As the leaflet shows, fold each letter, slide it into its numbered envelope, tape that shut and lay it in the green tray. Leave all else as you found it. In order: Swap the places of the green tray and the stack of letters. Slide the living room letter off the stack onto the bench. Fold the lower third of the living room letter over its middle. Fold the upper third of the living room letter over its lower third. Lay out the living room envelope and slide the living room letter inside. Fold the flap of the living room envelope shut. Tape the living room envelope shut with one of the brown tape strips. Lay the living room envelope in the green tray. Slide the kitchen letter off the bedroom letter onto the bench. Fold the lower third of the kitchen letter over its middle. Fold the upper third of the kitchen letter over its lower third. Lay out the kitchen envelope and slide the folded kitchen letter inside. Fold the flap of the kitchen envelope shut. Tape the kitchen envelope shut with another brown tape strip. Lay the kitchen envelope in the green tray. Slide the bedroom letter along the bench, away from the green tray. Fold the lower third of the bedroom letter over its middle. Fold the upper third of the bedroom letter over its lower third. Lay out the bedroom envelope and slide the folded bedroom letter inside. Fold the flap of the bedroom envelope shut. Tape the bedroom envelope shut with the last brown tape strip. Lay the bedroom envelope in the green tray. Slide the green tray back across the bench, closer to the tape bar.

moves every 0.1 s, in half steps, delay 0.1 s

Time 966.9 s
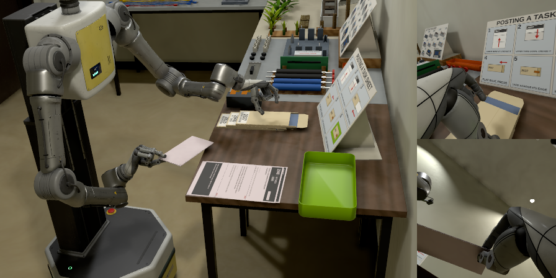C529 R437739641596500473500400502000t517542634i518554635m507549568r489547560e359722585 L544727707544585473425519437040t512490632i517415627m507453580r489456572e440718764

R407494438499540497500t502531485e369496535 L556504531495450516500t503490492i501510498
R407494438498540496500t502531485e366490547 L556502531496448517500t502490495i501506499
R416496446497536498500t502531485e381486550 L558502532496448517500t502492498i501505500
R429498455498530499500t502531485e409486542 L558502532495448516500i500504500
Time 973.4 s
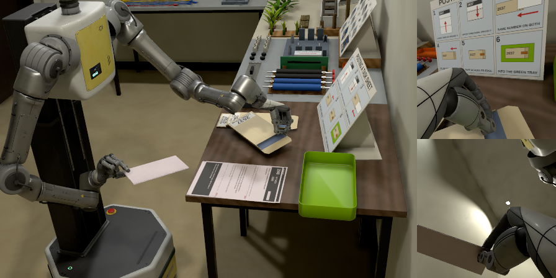C529 R409738621579498439500400504000t517542633i518554635m507549568r489547560e319719598 L549735664517594471412501452000t519455623i519443624m507452568r489454560e459707730

Rt500531485 L421502431497552501500t502484492
Rt500531485 L417502440499552502500t502484492
Rt500531485 L414502445499552502500t502484492
Rt500531485 L410502455499554502500t502484492
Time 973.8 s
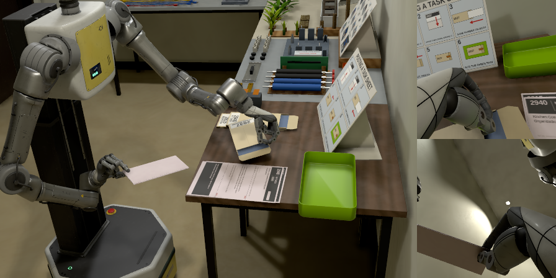C529 R409738621579498439500400504000t517542633i518554635m507549568r489547560e319719598 L533736649505594467401501487000t519455623i520443624m507452568r489454560e455711733

Rt500531485 L409502464499552502500t502484492
Rt500531485 L409502471499552502500t502484492
Rt500531485 L413504480499552502500t502484492
Rt500531485i507468481 L422502488499548502500t502484492
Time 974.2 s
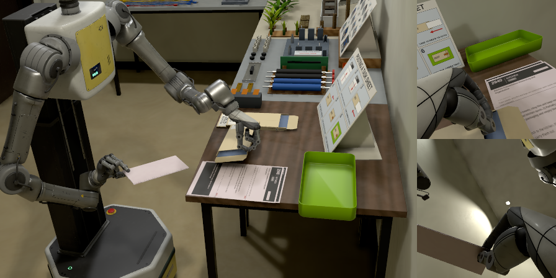C529 R409738621579498439500400504000t517542633i518554635m507549568r489547560e319719597 L516736641494594467402501520000t519455623i520443624m507452568r489454560e452713738

Rt500531485 L428504497499544502500t502484492
Rt500531485 L430510503498544503500t502484491
Rt500531485 L428516509498546503500t502484491
Rt500531485 L431526511499546502500t502484491
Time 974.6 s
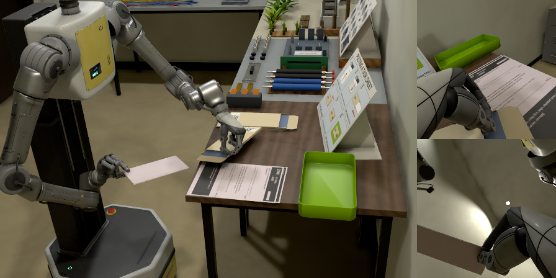C529 R409738621579498439500400504000t517542633i518554635m507549568r489547560e319719597 L497738639482594472416501554000t519455623i520443624m507452568r489454560e452714746

Rt499531485 L440536512499540502500t502484491
Rt499531485 L463540510501524503500t502484491
Rt499531485 L486534508t502484491
Rt499531485 L498520503t502484491i502513493
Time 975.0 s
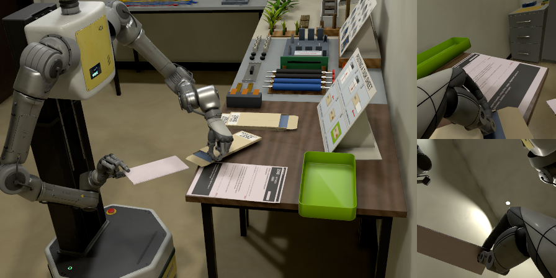C529 R409738621579498439500400504000t517542633i518554635m507549568r489547560e319719597 L485744641475594477433500575000t519455623i520443624m507452568r489454560e452713753

Rt499531485 L499508502t502484491
Rt499531485 Lt502485492
Rt499531485 Lt502485493i495513492
Rt499531485 Lt501491496i493509495m500500502r500500502
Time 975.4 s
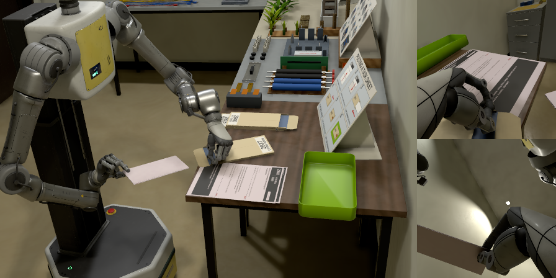C529 R409738621579498439500400504000t517542633i518554635m507549568r489547560e319719598 L485747641474594478434500575000t519453621i528444624m507452568r489454560e451713753

Rt499531485 Lt500499500i494504498m500501506r500501506
Rt499531485 Lt499504501i498499499m500502508
Rt499531485 Lt499507501i501496499m500501507r500501506
Rt499531485 Lt498510501i499493499m499500506r500501505
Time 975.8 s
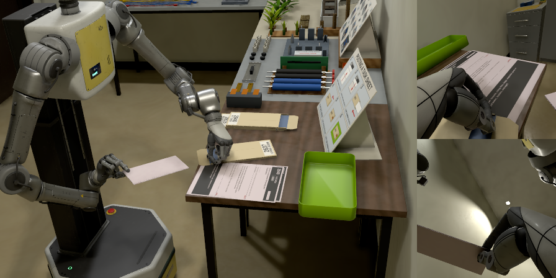C529 R409738621579498439500400504000t517542633i518554635m507549568r489547560e319719598 L485747641474594477434500575000t519454621i521442625m507453573r489455565e451713753

Rt499531485 Lt498514501i499491499r500501504
Rt499531485 Lt497516501i497490500m500500503r500501503
Rt499531485 Lt499509500
Rt499531485 Lt499503500i498496500m500500501
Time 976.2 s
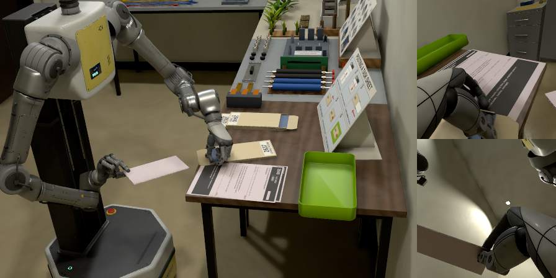C529 R409738621579498439500400504000t517542633i518554635m507549568r489547560e319719598 L485747641474594478434500575008t517467622i519432624m506453579r489456571e451713753

Rt499531485 L499498502
Rt499531485
Rt499531485
Rt499531485
Rt499531485
Rt499531485 L499492502498502499500
Rt499531485 L500474504499502497500
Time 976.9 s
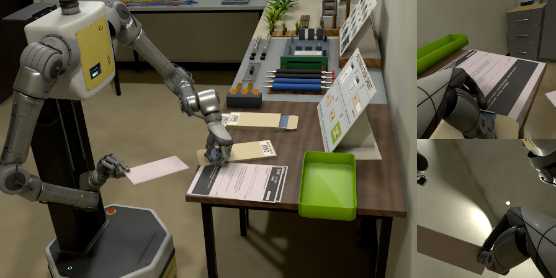C529 R409738621579498439500400504000t517542633i518554635m507549568r489547560e319719598 L485747641474594478434500575014t516471622i518428624m507453580r489456571e451713753

R502498504t499531485 L502458511502506497500
R517494513499500502500t499531485 L508466531506516490500
R534490524498502503500t499531485 L514484552512526481500
R545486531497502505500t499531485 L517496563512530477500
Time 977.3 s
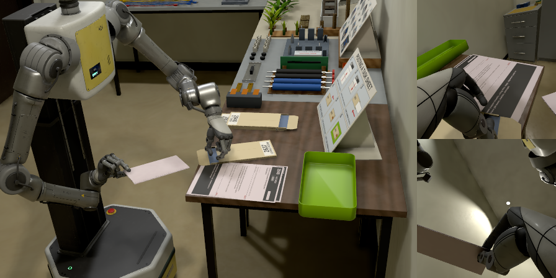C529 R411737622579498439501400504000t517542633i518554635m507549568r489547560e320720598 L486741644477595480438501579014t516471622i518428624m507453580r489456571e455710756

R546488532497502505500t499531485 L517498563511530479500
R541494529497500505500t499531485 L515498562511530479500
R534504524497500505500t499531485 L515500559513530480500
R523516517t499531485 L514508552512526481500
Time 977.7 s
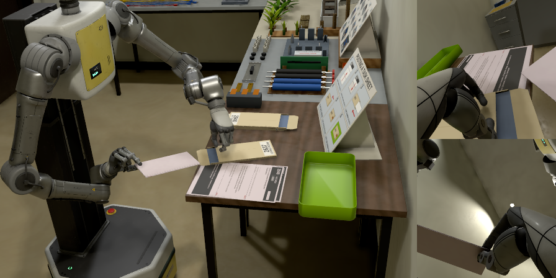C529 R420736628578499437504400506000t517542633i518554635m507549568r489547560e326723602 L490741657490599492457502590014t516471622i518428624m507453580r489456571e460702768

R512526508t499531485 L509520541509520486500
R503532502t499531485 L505532522505512492500
R502530501t499531485 L502534508
R500518500t499531485 L497522501
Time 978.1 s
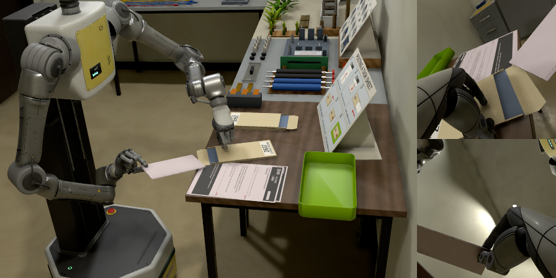C529 R424740630578500437505400507000t517542633i518554635m507549568r489547560e330726605 L493744666500600499470501595014t516471622i518428624m507453580r489456571e461698774

R500506500t499531485 L496514502
Rt499531485
Rt499531485 Lt500498500i500500501m500500499
Rt498531485 Lt500495499i500503500m500500497r500500497
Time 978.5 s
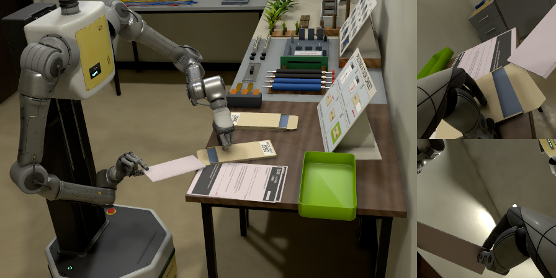C529 R424743630578500437505400507000t517542633i518554635m507549568r489547560e331726606 L494747666501600499471501596013t516471622i518429622m507453580r489456571e461698774

Rt498531485 Lt501493499i501505499m500500496
R490490494t498531485 L496500502t500490498i501509498r500500497
R477478488t498531485 L495480504502500501500t500490498i501510498m500500497r500500497
R460474477501500498500t498531485 L495460490500502504500t500494499i501506499m500500497r500500497
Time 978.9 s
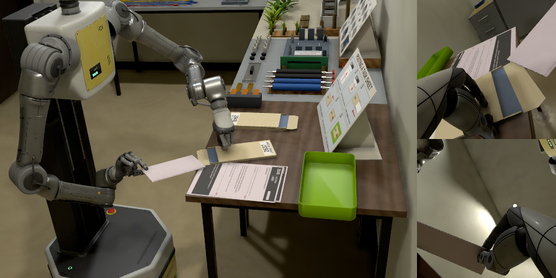C529 R424742630578500437506400507000t517542633i518554635m507549568r489547560e330726606 L493747666500600500471500596005t517464620i519434621m507453576r489456568e461698774

R445476467503498495500t498531485 L490454467497504512500t498508503i498492504m500500502r500500504
R440484464505498492500t498531485 L486466444494504520500i498490504m500498504
R453494473t498531485 L485482441496504521500t498509502
R478498486500500496500t498531485 L491492466497504512500m500500502
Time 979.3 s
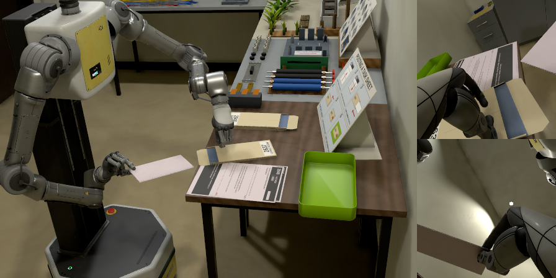C529 R412738623579500438503400504000t517541633i518554635m507549568r489547560e322721599 L491739658490599497473500596010t517467622i518430623m507452578r489457571e466695770

Rt498531485 Lm500500502
Rt498531485 Lm500501501
Rt498531485 Lm500500501
Rt498531485
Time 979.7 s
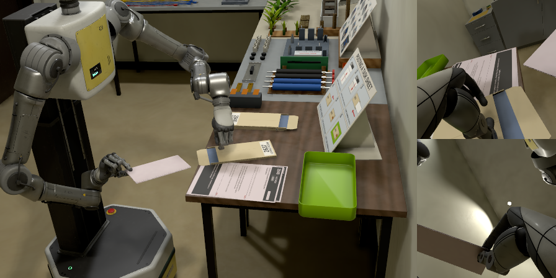C529 R411738622579499438501400504000t517541633i518554635m507549568r489547560e321720598 L490739656487599497475500597012t516470622i518429624m507453579r489456572e468694766

R497500498t498531485 L498498496499500502500m500500501
R489500495501500498500t498531485 L495498482498502506500
R484500492502500497500t498531485 L490498463499504513500
Rt498531485 L484498440496506521500
